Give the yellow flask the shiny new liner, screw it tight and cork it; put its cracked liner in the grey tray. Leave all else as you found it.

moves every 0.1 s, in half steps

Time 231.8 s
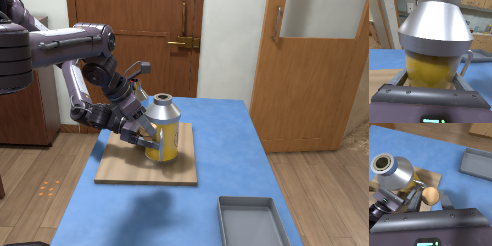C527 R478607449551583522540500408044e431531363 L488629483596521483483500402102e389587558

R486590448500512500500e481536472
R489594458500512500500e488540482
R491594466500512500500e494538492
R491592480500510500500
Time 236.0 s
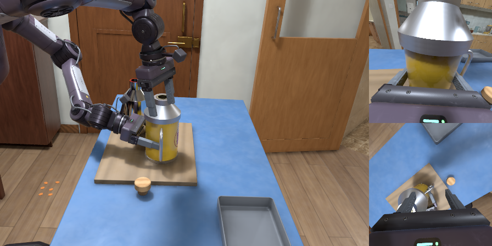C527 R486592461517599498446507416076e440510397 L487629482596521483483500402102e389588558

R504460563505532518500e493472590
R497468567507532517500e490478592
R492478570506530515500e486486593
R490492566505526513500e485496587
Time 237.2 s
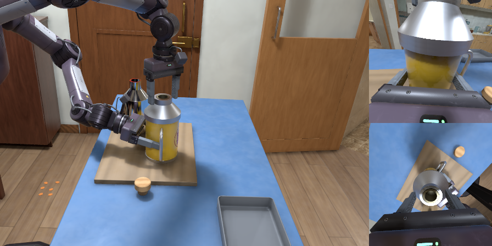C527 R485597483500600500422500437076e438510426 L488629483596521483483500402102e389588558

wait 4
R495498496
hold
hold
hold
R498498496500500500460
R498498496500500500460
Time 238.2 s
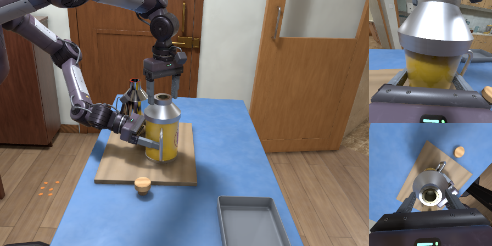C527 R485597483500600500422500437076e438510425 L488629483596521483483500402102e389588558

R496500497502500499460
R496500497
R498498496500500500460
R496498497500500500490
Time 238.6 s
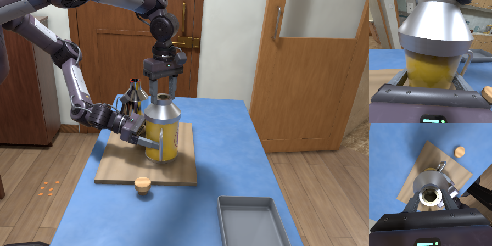C527 R485597483500600501422500437055e438510425 L488629483596521483483500402102e389588558

R496498497500492500490
R497498499500470500490
R496498497500450500500
R496498497500442500500
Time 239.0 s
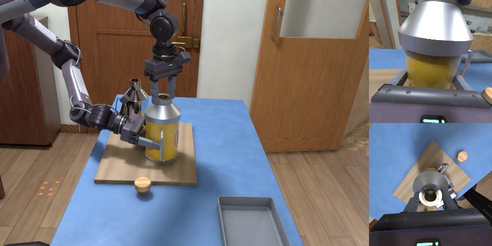C527 R485597483500600501435501424055e438509425 L488629483597521485484500401102e389588557

R496498497500434500500
R496498497499416498500
R496498497499404498500
R496498497500400500500e493494513
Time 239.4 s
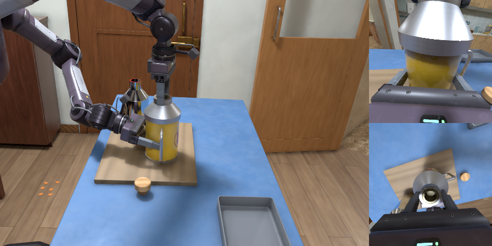C527 R485597483500600500491501400055e436505426 L488629483596521483483500402102e389588558

R496498497500398500500e498502508
R496498497500398500500e499502507
R496498497500398500500e501504506
R496498497500400500500e501506506
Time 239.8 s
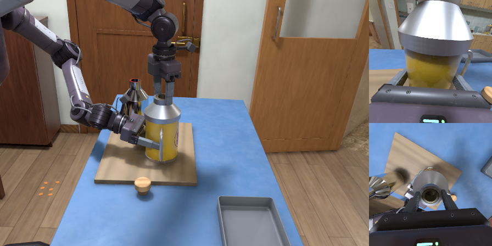C527 R485597483500600500564500423055e435504427 L488629483596521483483500402102e389588558

R498498496500400500500e501506506
R498498496500398500500e498502505
R498498496501398497500e500502504
R498498496501400497500e502506504
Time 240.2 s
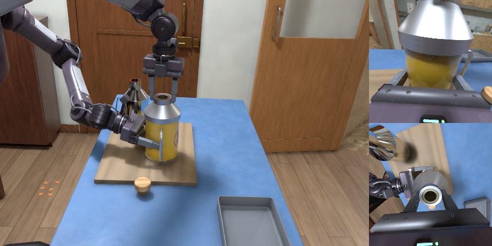C527 R485597483500600500600500490055e435504427 L488629482596521483482500402102e389588558

R499498498500398500500e501508506
R499498498500398500500e499504507
R499498498501402497500
R498498496502412499500e494492506
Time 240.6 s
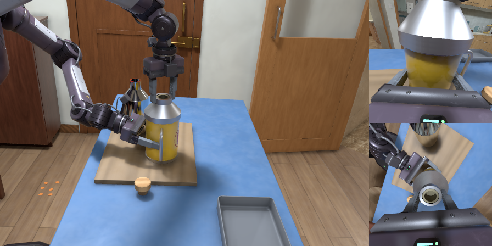C527 R485597483499600500578500562055e434503428 L488629483596521483482500402102e389587558

R498498496502432499500
R499498498501464497500
hold
hold
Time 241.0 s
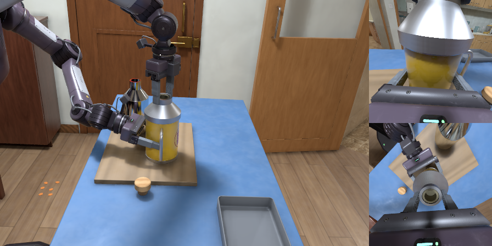C527 R485597483500600500555500584055e433502428 L488629483596521483482500402102e389588558

hold
R498498496502500499514
hold
hold
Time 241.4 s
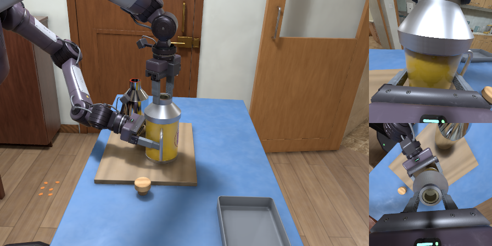C527 R485597483500600500555500584055e433502428 L488629483596521483482500402102e389588558

hold
hold
hold
R497498499500516500500
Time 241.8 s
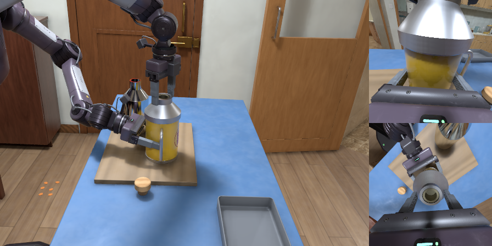C527 R485597483500600500556500583069e433502428 L488629483596521483483500402102e389588558

R497498499500552500500
R497500499500582500500
R497500499500598500500
R497500499500604500500
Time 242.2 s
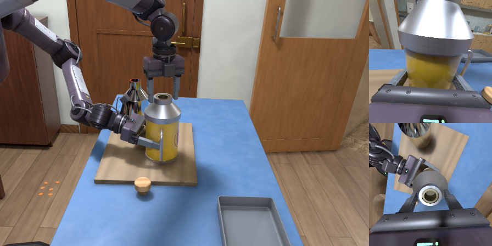C527 R485597483500600500595500532069e436505427 L488629483596521483483500402102e389588558

R496498497500606500500
R496498497500606500500
R496500497500606500500
R498500496500608500500e505514504
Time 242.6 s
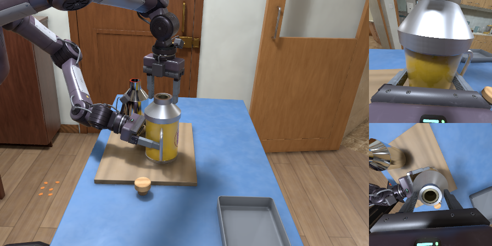C527 R485597483500600500588500453069e439511425 L488629483596521483483500402102e389588558

R496498497500606500500e499502507
R497498499500606500500e498502508
R497500499500606500500e499504507
R496500497500606500500e501506506
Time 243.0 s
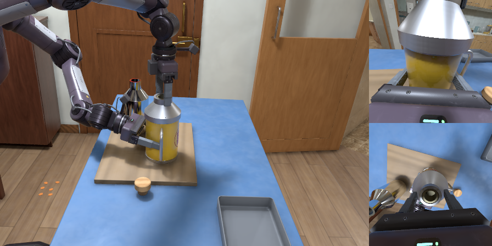C527 R485597483500600500525500403069e438511425 L488629483596521483483500402102e389588558

R496498497500606500500e500504504
R496498497500606500500e498502505
R496498497500606500500e499502507
R497500499500608500500e499506507
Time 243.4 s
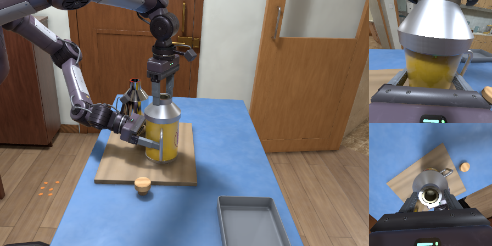C527 R485597483500600500446500416069e438511425 L488629483596521483483500402102e389587558

R497500499500608500500e499506507
R496498497500606500500e499504507
R498498496500606500500e499502507
R498500496500606500500e501506506
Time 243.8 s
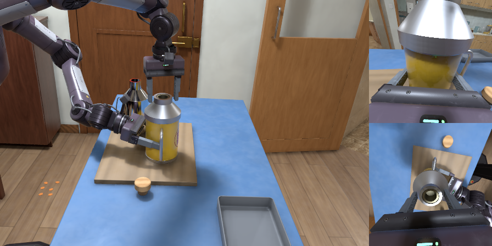C527 R485597483500600500402500482069e438511425 L488629483596521483483500402102e389588558

R496500497501606502500e501506506
R496498497501606502500e498502505
R497498499500606500500e499504507
R497498499500602500500e501508506
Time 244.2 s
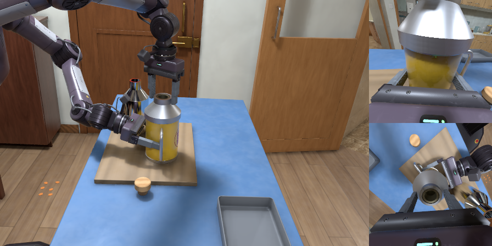C527 R485597483500600500420500559069e438511425 L488629483596521483483500402102e389588558

R496500497500592500500e501506506
R496500497500572500500
R496498497500536500500
R498498496500510500500
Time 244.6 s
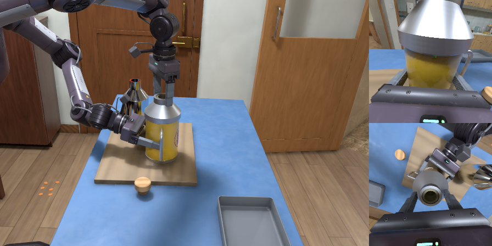C527 R485597483500600500451500587069e439512425 L488629483596521483483500402102e389588558

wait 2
R496500497500500500460
R496500497500500500460
R496498497500500500460
R497498499
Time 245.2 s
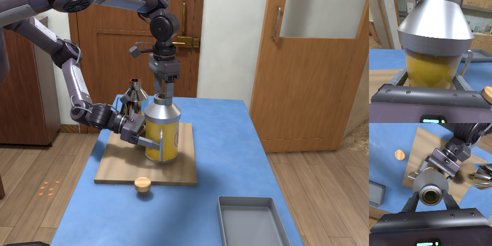C527 R485597483500600500452500588055e439512425 L488629483596521483482500402102e389588558

R497498499500500500460
R498498496502500499490
R496498497502484499490e497494504
R497498499500448500490
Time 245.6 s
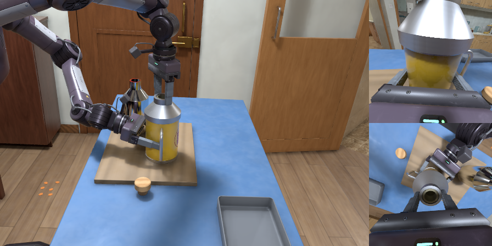C527 R485597483500600500443500582054e439511425 L488629483596521483483500402102e389588558

R497498499500416500500
R497498499502402499500e488478511
R497498499502396499500
R496498500500394500500
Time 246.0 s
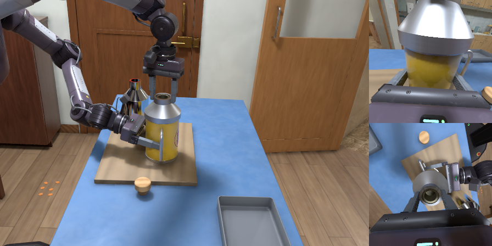C527 R485597483500600500402500520054e436506427 L488629483596521483483500402102e389588558

R496498500500394500500e495494507
R496498500502392499500e501504502
R497498499502392499500e502504504
R497498499502394499500e500502504
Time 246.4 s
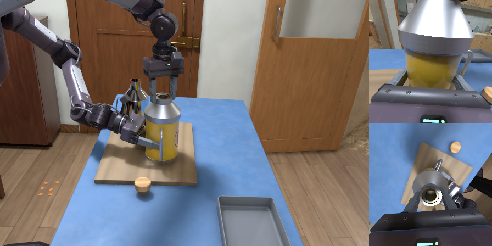C527 R485597483500600500419500441054e435505427 L488629483596521483483500401102e389588558

R495498498502394499500e504506503
R495498498502394499500e502504504
R496498497500394500500e502506504
R496498497500394500500e502506504 L499498498500500500500
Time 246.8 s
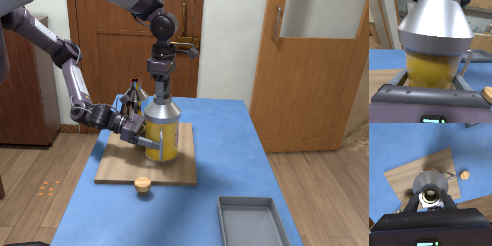C527 R484597483500600500487500401054e435504427 L488629483596521483483500402102e389588558

R496498497502392499500e502504504
R496498497502392499500e502504504
R496498497500394500500e500504504
R497498499500394500500e501506506
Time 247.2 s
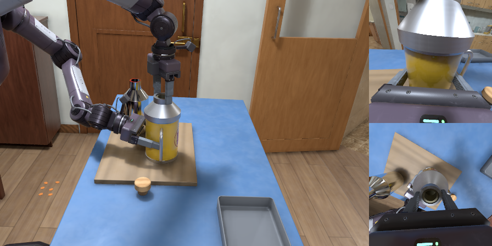C527 R484597483500600500564500424054e435504427 L488629483596521483483500401102e389588558

R496498497501394502500e500504504
R496498497501394502500e500504504
R496498497500392500500e500504504
R496498497500392500500e500504504
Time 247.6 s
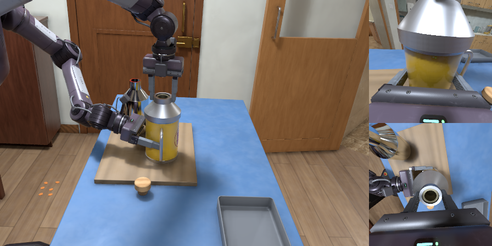C527 R485596483500600500600500495054e435504427 L488629483596521483483500401102e389588558

R496498497500394500500e502506504
R496498497501394502500e502506504
R496498497501398502500
R496498497500408500500
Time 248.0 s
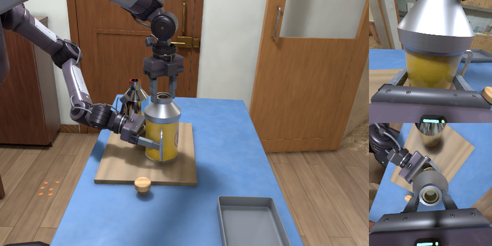C527 R485596483500600500574500568054e434503427 L488629483596521483483500401102e389588558

R496498497500428500500
R496498497500464500500
R496498497500490500500
hold
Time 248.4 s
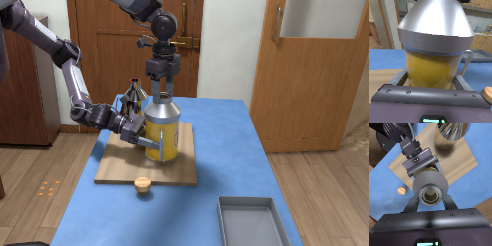C527 R485596483500600500555500584054e433500428 L488629483596521483483500401102e389588558

hold
R496498497500500500514
hold
hold
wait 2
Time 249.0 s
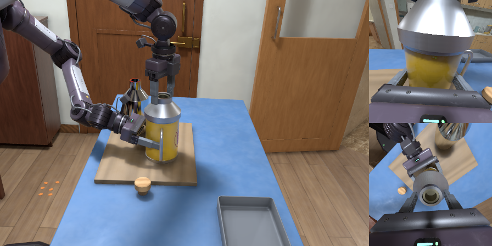C527 R484596483500600500555500584068e432500428 L488629483596521483483500401102e389588558

hold
R499500498500516500500
R499500498500552500500
R497498499500582500500
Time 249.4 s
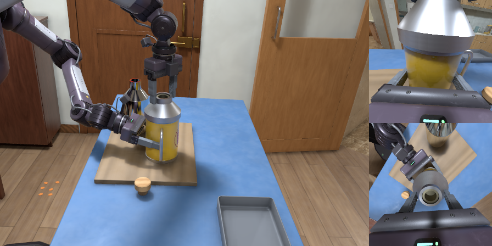C527 R485596483500600500575500566068e433502428 L488629483596521483483500401102e389588558

R496498497500598500500
R496500497500604500500
R498500496502606499500
R498498496502606499500
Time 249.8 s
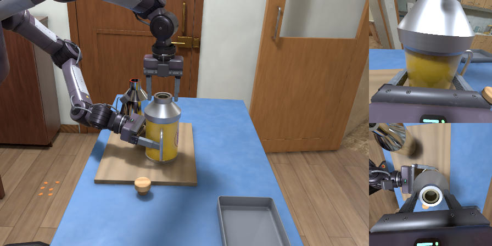C527 R485596483500600501600500492068e437507426 L488629483596521483483500401102e389588558

R496498497500606500500
R496498497501606502500e508522507
R496500497501608502500e502510508
R496498497500606500500e500506509
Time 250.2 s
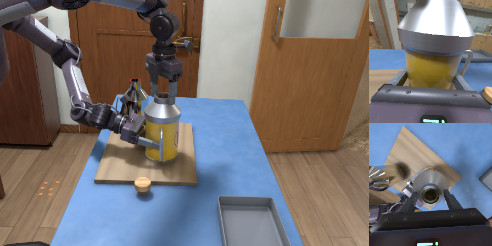C527 R485597483500600501562501421068e438511425 L488629483596521483483500401102e389588558

R496498497500606500500e500504509
R497498499500608500500e500504509
R496498497500606500500e500502509
R496500497500606500500e499504507
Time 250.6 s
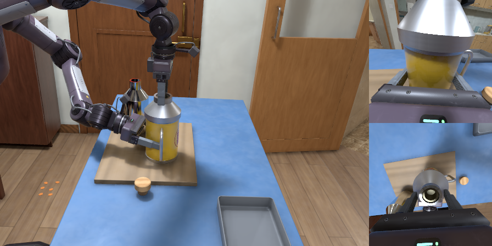C527 R484596483500600500484500401068e438511425 L488629483596521483483500401102e389588558

R498500496500606500500e499504507
R498498496500606500500e500504509
R496498497500606500500e500504509
R496500497500606500500e499504507
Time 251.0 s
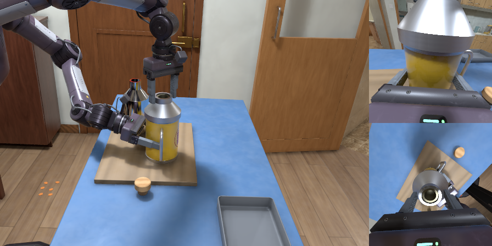C527 R484596483500600500417500444068e438511425 L488629483596521483483500401102e389588558

R497498499500606500500e499506507
R497498499501606502500e499504507
R496500497501606502500e499502507
R498498496500608500500e501506506
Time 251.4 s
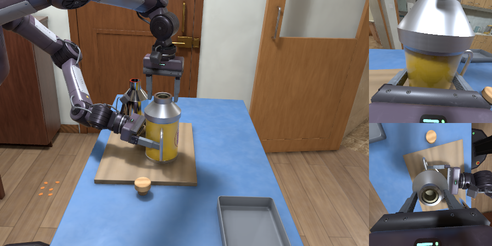C527 R485596483500600500403500523068e438511425 L488629483596521483483500401102e389588558

R496498497500608500500e501506506
R496498497500602500500e499502507
R496498497500592500500e499502507
R496498497500572500500e498500508
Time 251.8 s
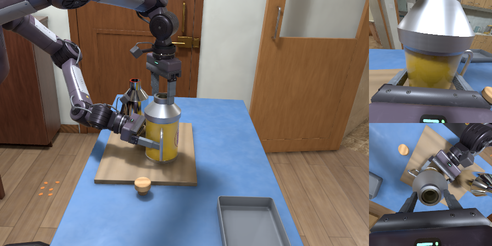C527 R484596483500600500443500582068e438510425 L488629483596521483483500401102e389588558

R498500496500536500500
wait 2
R496498497
R496498497500500500460
R496498497500500500460
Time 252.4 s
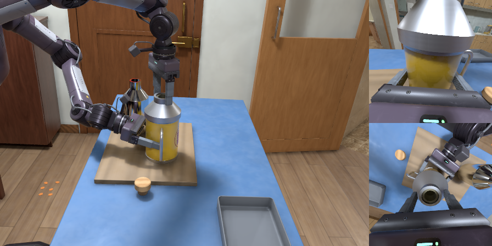C527 R484596483500600500451500587068e438510425 L488629483596521483483500401102e389588558

R496498497500500500460
R496500497500500500460
R497500499502500499490
R497500499502500499490
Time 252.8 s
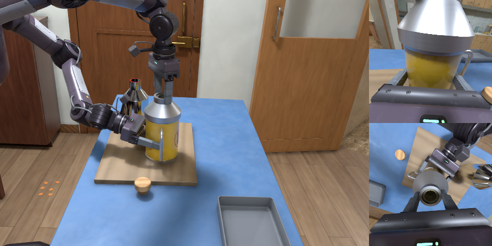C527 R485596483500600500451500587055e438510425 L488629483596521483483500401102e389588558

R497498499500486500490
R497498499500450500500
R496498497500416500500
R496498497500400500500e486478512
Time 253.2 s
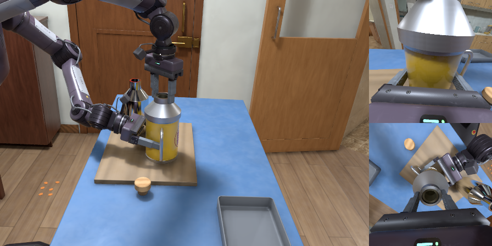C527 R485596483500600500418500557055e437508425 L488629483596521483483500401102e389588558

R497498499500396500500
R497498499500394500500
R496498497500394500500e499500507
R496498497500394500500e504510503
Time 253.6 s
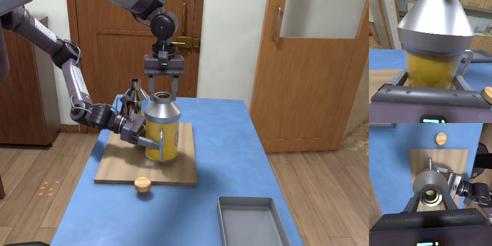C527 R485596483500600500402500479055e435504427 L488629483596521483483500401102e389588558

R496498497500394500500e502506504
R496498497500392500500e500504504
R496498497500392500500e499504507
R496498497500394500500e501506506
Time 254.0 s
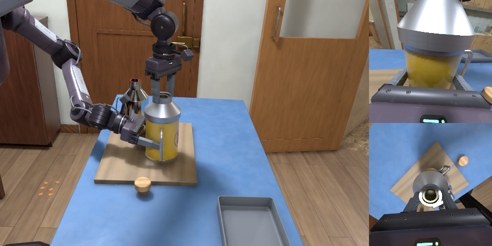C527 R485596483500600500449500414055e435504427 L488629483596521483483500401102e389588558

R495498498500394500500e501504506
R496498497500394500500e501504506
R496498497500392500500e500506504
R496498497500392500500e500504504
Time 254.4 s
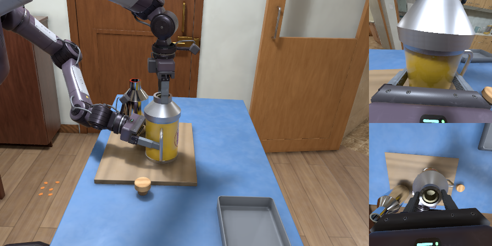C527 R485596483500600500529500404055e435504427 L488629483596521483483500401102e389588558

R496498497500394500500e500504504
R496498497500394500500e500504504
R496498497500394500500e500504504
R496498497500392500500e500504504
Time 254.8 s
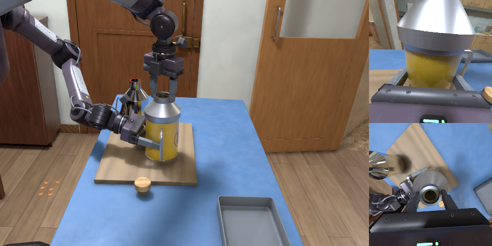C527 R485596483500600500590500456055e435504427 L488629483596521483483500401102e389588558

R496498497500392500500e500504504
R496498497500394500500e500504504
R496498497500394500500e500504504
R498498496500394500500e500504504
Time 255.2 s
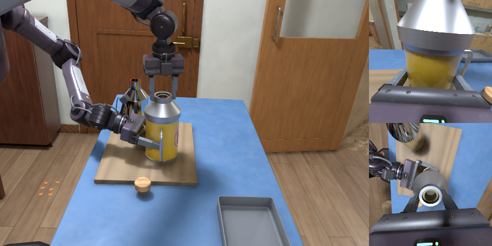C527 R484596483500600500593500536055e435503427 L488629483596521483483500401102e389588558

R498498496500398500500
R496498497500408500500e493494508
R496498497500428500500 L497498499
R498500496500464500500
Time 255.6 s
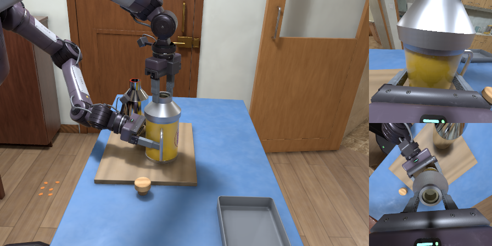C527 R485596483500600500556500583055e433501428 L488629483596521483483500401102e389588558

hold
hold
R498500496500500500513
hold
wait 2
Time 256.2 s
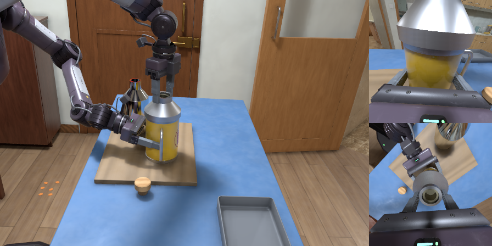C527 R485596483500600500555500583065e433501428 L488629483596521483483500401102e389588558

hold
hold
R497496499500514500500
R497496499500550500500
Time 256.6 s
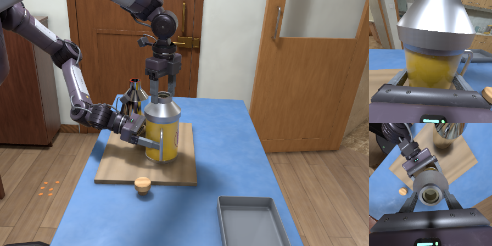C527 R485596483500600500563500578068e433502428 L488629483596521483483500401102e389588558

R496498497502582499500
R496500497500598500500
R497500499500604500500
R497500499500604500500
